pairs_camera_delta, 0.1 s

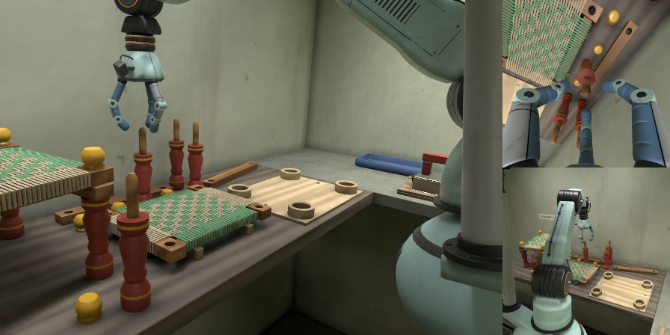R -233 -94 812, -4 97 26, -79 -19 59, 55, tips 0 -36 147, 31 18 146, -31 18 146. Base. Camera 322, 5 -97 -25

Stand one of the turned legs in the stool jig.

position x=-1 y=+27 z=+5 grip=+1 thumb thumb_x=+0 thumb_y=-1 thumb_z=+0 index index_x=+1 index_y=+0 index_z=+1 middle middle_x=-1 middle_y=+0 middle_z=+1
